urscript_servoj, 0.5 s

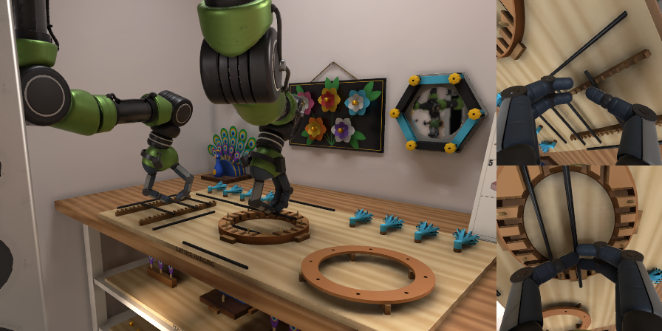R joints -30 18 67 17 -113 33, 466 28 794, 13 0 -99, 99 1 13, 0, tips 0 -9 129, 12 5 131, -12 5 131. L joints 11 -11 102 -20 -106 -57, 377 282 796, 19 -19 -96, -71 65 -27, 16, tips 0 17 129, 12 -16 130, -12 -16 130. Torso joints 694. Base. Camera -181 -543 1048, 70 70 -17, 70 -71 -2
servoj([-0.5314, 0.3200, 1.1665, 0.2929, -1.9696, 0.5709]) # right
rq_move(255) # right
set_thumb([0.000, -0.009, 0.129]) # right
set_index([0.012, 0.005, 0.131]) # right
set_middle([-0.012, 0.005, 0.131]) # right
servoj([0.1860, -0.1947, 1.7868, -0.3440, -1.8421, -0.9864]) # left
rq_move(222) # left
set_thumb([0.000, 0.017, 0.129]) # left
set_index([0.012, -0.016, 0.130]) # left
set_middle([-0.012, -0.016, 0.130]) # left
set_torso([0.694])
set_base([0.000, 0.000, 0.0000])

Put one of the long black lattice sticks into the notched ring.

servoj([-0.5310, 0.3199, 1.1658, 0.2902, -1.9676, 0.5704]) # right
rq_move(254) # right
set_thumb([0.000, 0.007, 0.117]) # right
set_index([0.012, -0.008, 0.122]) # right
set_middle([-0.012, -0.008, 0.123]) # right
servoj([0.4148, -0.1582, 1.7546, -0.1906, -1.9848, -0.4838]) # left
rq_move(221) # left
set_base([0.000, 0.000, 0.0001])
